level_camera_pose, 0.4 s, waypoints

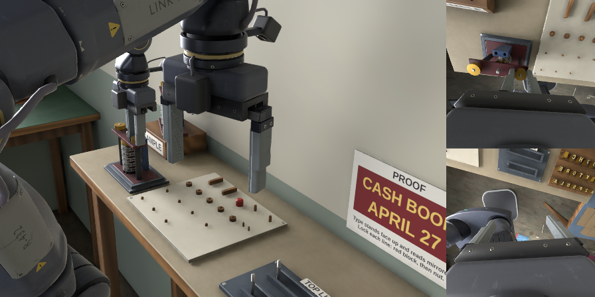R -10 268 555, 0 100 0, 78 0 -62, 110. L -189 458 1089, -1 100 -1, 58 0 -81, 25. Camera 567, 0 41 91, 100 0 0
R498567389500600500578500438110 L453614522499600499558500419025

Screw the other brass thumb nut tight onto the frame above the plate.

L453614522500600499480499402000
